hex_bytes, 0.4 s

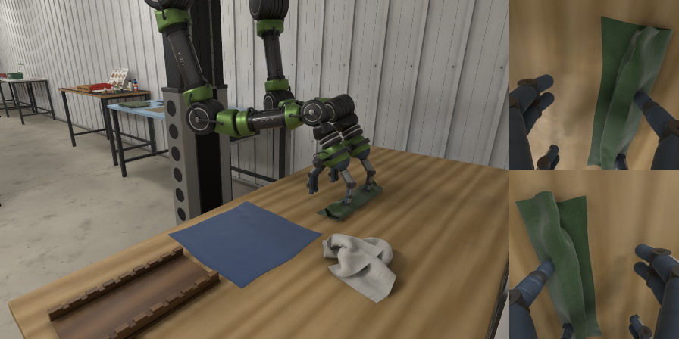R 215 384 849, -2 100 2, -73 -3 69, 95, tips 0 -57 146, 12 55 147, -12 55 147. L 299 384 939, -3 100 2, 73 3 -68, 95, tips 0 57 146, 12 -55 147, -12 -56 147. Base. Camera 1279, 0 34 94, 100 1 0

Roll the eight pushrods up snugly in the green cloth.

7FE8387FD8008008003F98008008008008008008008008007FE7CF7F98008008003F7800800800800800800800800800800800800
